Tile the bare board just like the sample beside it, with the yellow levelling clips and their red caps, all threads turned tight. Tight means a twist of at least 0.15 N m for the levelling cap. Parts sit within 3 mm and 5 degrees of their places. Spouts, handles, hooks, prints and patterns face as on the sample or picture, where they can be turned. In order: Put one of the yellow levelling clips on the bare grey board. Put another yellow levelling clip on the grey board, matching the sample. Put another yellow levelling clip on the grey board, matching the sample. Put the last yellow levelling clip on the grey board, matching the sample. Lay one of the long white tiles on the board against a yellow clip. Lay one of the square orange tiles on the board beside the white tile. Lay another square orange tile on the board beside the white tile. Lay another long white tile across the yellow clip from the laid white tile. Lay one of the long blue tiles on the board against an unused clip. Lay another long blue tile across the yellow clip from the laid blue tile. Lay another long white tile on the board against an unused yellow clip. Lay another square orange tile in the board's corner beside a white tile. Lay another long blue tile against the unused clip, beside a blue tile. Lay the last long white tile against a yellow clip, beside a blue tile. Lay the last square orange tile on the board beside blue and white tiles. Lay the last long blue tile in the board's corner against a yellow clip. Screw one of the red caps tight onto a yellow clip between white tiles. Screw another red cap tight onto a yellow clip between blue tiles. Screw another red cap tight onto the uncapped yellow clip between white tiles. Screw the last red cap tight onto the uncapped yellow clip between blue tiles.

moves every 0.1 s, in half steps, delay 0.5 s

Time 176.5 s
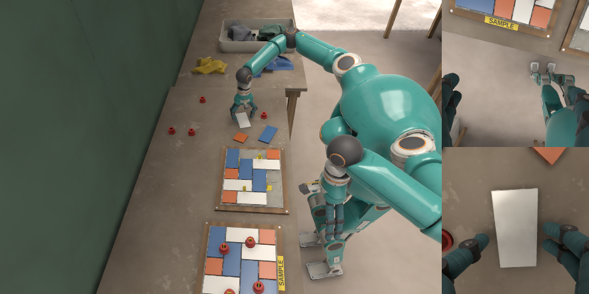C546 R514746527499600499402499481063t500460645i512540646m488540647e571668573 L561682354501600500490500599126t500575645i512426647m488426647e618645311

hold
Rt500505500i500495500m500495500
hold
hold
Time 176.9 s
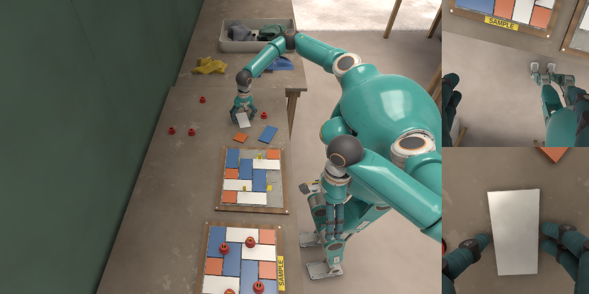C546 R514749527499600499402498481062t500460645i512539646m488539646e571669573 L561682354501600500490500599126t500575645i512426647m488426647e618645311

Rt500505500i500495500m500495500
Rt500505500i500495500m500495500
hold
Rt500501500i500499500m500500501
Rt500504500i500498500m500498500
Rt500507499i500495499m500495499
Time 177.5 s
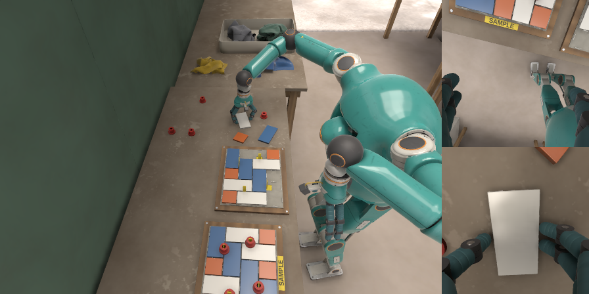C546 R514749527499600499402499481056t500463645i512536646m488536646e571669573 L561682354501600500490500599126t500575645i512426647m488426647e618645311

Rt500510498i500493499m500494499
R500504500
Ri500493499m500493499
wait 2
R501486496500494500500
R503470490500486500500
R503462473499476503500
R506468456499468503500
R507476442499464503500
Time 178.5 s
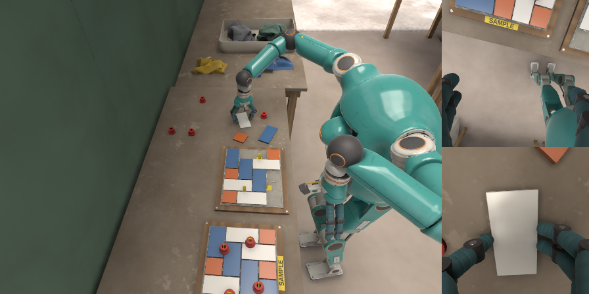C546 R514749527499600499402499481050t500465645i512533646m488533646e571669573 L561682354501600500490500599126t500575645i512426647m488426647e618645311

R507484440499462504500
R509492440499462503500
R508494438499462503500
R508496438497462503500e472504476
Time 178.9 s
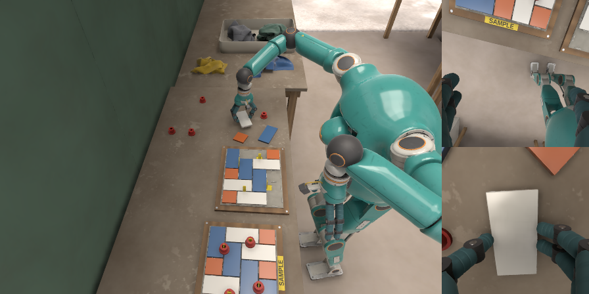C546 R515744524498600498404498472050t500465645i512533646m488533646e571668573 L561682354501600500490500599126t500575645i512426647m488426647e618645311

R508498438497464503500
R507498440497464503500
R509500440498462501500
R508498438498462501500
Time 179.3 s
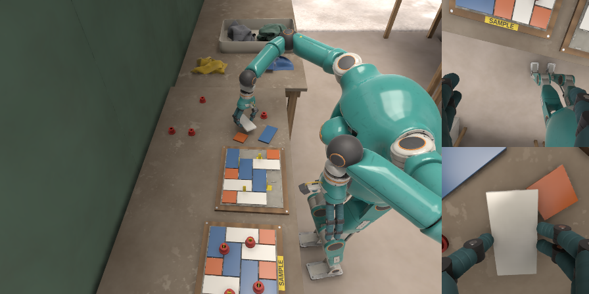C546 R516740511496600497416495446050t500465645i512533646m488533646e567669569 L561682354501600500490500599126t500575645i512426647m488426647e618645311

R508500438497462503500
R509500440497462503500
R509500440496462501500
R506500439496464501500
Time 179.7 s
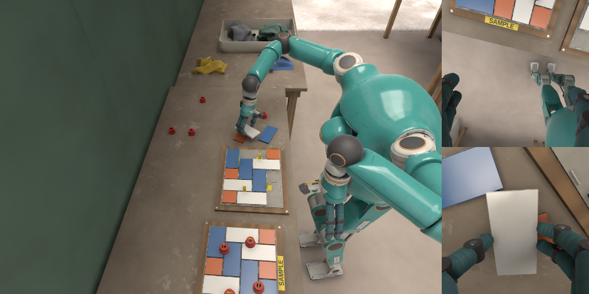C546 R518739498495600494434492425050t500465645i512533646m488533646e561670564 L561682354501600500490500599126t500575645i512426647m488426647e618645311

R507500440496464501500
R506500445496466501500e474504462
R506500451498472501500e477502466
R505500471497484499500e488502479
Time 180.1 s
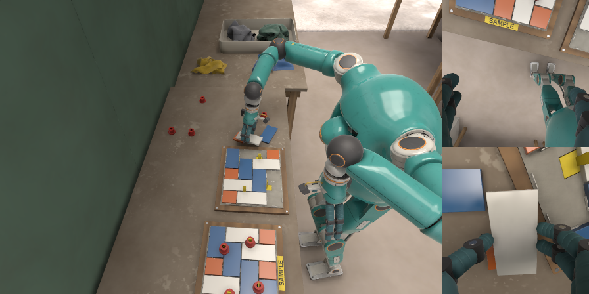C546 R520739484495599491459490409050t500465645i512533646m488533646e554673557 L561682354501600500490500599126t500575645i512426647m488426647e618645311

hold
hold
hold
R502504495
